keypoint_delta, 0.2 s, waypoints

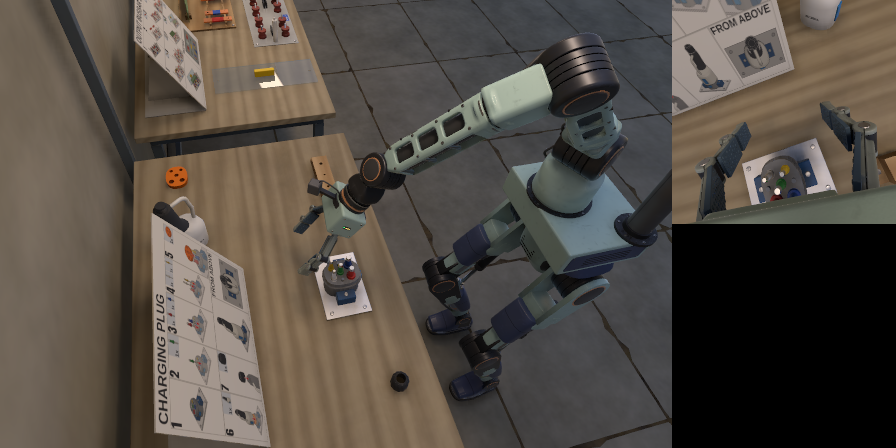R -38 870 597, -55 83 -8, -14 0 99, 103. Base. Camera 999, 3 79 61, 100 -4 0

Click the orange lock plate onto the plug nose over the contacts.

R500500500500500499501500499 B501498500
